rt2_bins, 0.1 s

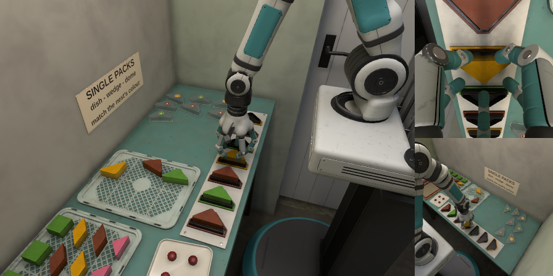R 381 47 56, 0 0 -100, 59 -81 0, 58, tips 0 -37 147, 36 -12 147, 22 30 147, -22 30 146, -35 -11 147. Base. Camera 234 736 662, 26 -74 -62, -94 -33 0

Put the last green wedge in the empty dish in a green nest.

0 133 133 132 128 128 130 159 128 128 128 128 128 128 128 128 128 128 128 128 128 128 128 128 128 128
